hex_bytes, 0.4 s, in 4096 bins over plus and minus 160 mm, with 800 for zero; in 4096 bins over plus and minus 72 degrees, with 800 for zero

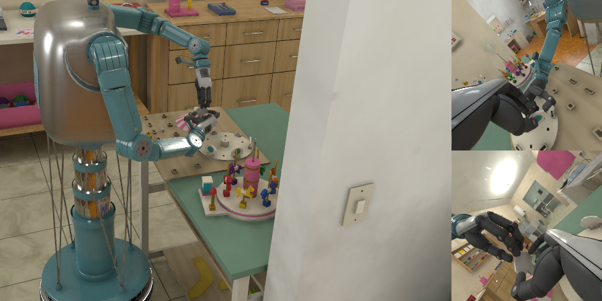R -30 947 1954, -35 -9 93, 94 -2 35, 29, tips 17 17 107, 16 76 108, 6 45 63. L -31 911 1952, -2 100 -2, -38 1 92, 20, tips 15 -30 124, 21 -65 126, 4 -64 125. Base. Camera 1084, 4 50 87, 100 -7 0

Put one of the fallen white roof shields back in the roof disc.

800800800800800800DC68008008008008008008008008007F78058CC800800800CA3800800800800800800800800800800800800
